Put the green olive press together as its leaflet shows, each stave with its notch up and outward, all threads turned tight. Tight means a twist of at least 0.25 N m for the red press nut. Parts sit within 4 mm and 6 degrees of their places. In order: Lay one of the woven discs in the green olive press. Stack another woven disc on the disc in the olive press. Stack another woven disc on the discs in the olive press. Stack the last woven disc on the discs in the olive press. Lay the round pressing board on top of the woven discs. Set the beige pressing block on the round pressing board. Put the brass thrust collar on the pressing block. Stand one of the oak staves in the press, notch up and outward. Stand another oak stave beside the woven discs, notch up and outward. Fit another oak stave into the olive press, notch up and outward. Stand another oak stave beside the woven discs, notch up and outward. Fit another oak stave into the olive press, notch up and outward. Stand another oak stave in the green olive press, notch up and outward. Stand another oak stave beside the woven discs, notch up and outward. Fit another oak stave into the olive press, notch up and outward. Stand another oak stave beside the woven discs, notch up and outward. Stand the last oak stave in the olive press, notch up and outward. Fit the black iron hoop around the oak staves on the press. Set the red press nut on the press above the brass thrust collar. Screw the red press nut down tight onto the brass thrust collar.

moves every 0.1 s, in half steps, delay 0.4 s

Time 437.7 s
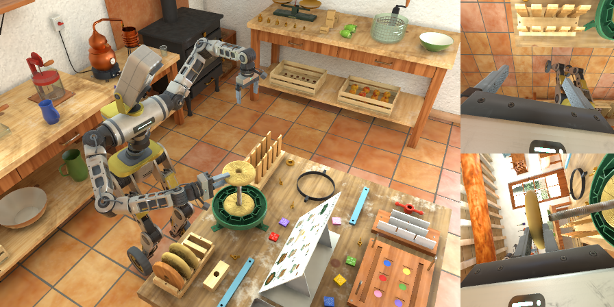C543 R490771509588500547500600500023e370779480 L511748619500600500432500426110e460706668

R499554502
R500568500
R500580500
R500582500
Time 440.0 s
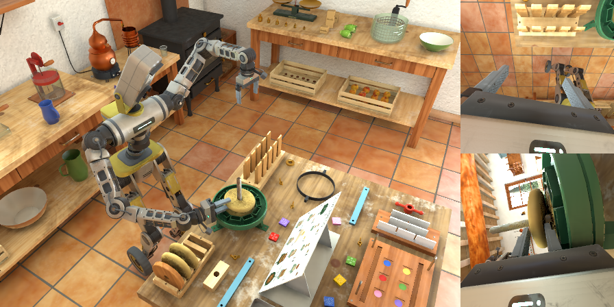C543 R490810508588500547500600500030e371802495 L511748619500600500432500426110e460706668

R458494476
R460484477
R466458482497500500500
R472436481492500504510
R466444469478496516500
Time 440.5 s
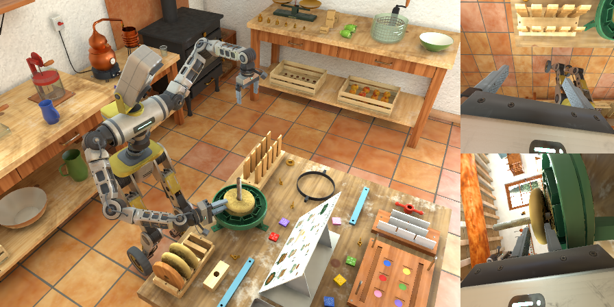C543 R485810506588500547500600500030e367802493 L511748620500600500432500426110e460706668

R455470450461494528500
R438494427442492539500
R421504409430490549500
R410506394419490556500
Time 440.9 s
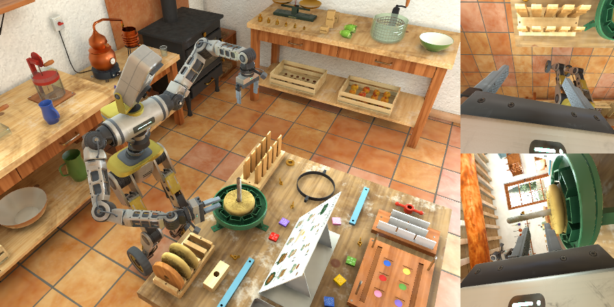C543 R478800502588504547498600496040e359797487 L511748620500600500432500426110e460706668

R406506385417490560500
R406504385418490558500
R410500388422490556500
R422498405432490549500e506438502
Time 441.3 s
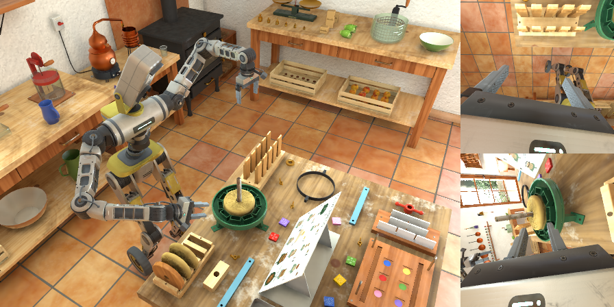C543 R464799486577550540469583454040e351772473 L511748619500600500432500426110e460706668

R439500425445492539500e506460502
R462516454465494526500e509482502
R484530478482498514500e507500500
R495526494
